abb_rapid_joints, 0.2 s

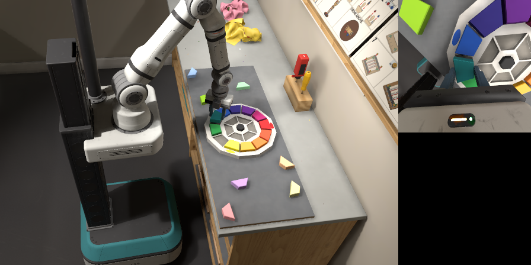R joints -11 34 132 -3 14 -44, 432 69 70, 0 -1 -100, 85 -53 1, 44. Torso joints 524. Base. Camera 26 -1119 1311, 18 65 -74, 98 -20 6
MoveAbsJ [-10.9,34.2,132.3,-3.1,13.8,-43.8], vmax, fine, tool0;
g_MoveTo 44.0;
Set_torso [524.3];
Set_base [0.0,0.0,0.0];

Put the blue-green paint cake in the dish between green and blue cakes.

MoveAbsJ [-10.9,36.5,132.1,-3.7,11.6,-43.3], vmax, fine, tool0;
g_MoveTo 34.5;
Set_base [-0.1,0.0,0.0];
